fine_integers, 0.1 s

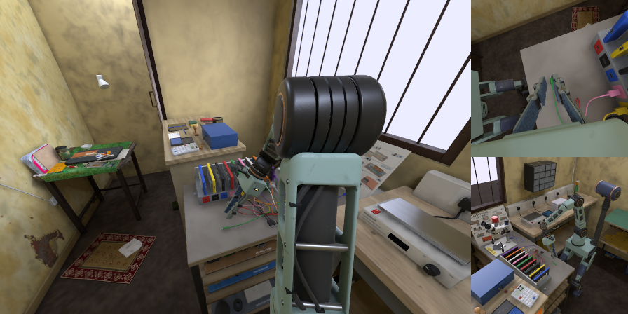R 424 -7 916, 2 54 -84, 100 -5 -1, 17. Base. Camera 6 107 1391, 83 -27 -48, -31 -95 0
42450,-736,91612,-19463,-18492,-5681,1742,0,0,0

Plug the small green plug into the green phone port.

42670,-387,89512,-19237,-18722,-5767,1743,13,1,2
